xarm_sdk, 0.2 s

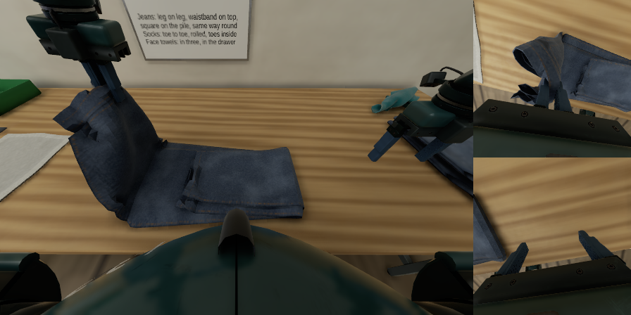R 350 -367 952, 0 0 -100, 0 -100 0, 100. L 427 259 1056, 0 10 -100, -2 -100 -10, 11. Base. Head 0 48. Camera 108 0 1212, 67 0 -74, 0 -100 0
right.set_servo_cartesian([350.3, -367.2, 952.0, -179.8, -0.3, 0.0])
right.set_gripper_position(774)
left.set_servo_cartesian([427.5, 258.6, 1055.9, -174.5, 0.2, -1.0])
left.set_gripper_position(87)
base.move(0.0, 0.0, 0.0)
head.move(0.0, 47.9)

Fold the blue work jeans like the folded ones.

right.set_servo_cartesian([350.3, -391.2, 952.0, -179.9, -0.3, 0.0])
left.set_servo_cartesian([426.4, 215.2, 1061.8, -172.5, 0.2, -1.0])
left.set_gripper_position(50)
head.move(-0.1, 48.0)
